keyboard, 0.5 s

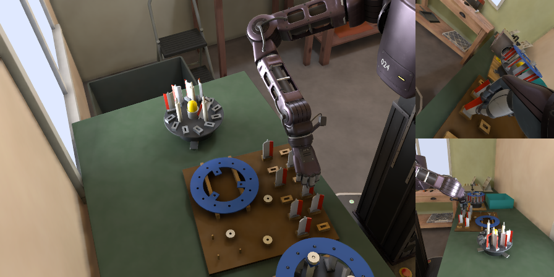R 203 908 663, 0 100 0, 23 0 -97, 2, tips 13 31 106, 21 46 106, 5 45 106, -8 34 56, -18 33 50. Base. Camera 1853, -6 73 68, 100 9 0

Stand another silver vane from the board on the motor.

> a2 r25 w1 e1 x2 thumb 0 4 -2 index -1 0 -1 middle 0 -1 -1 ring 0 0 -3 little 0 0 -3
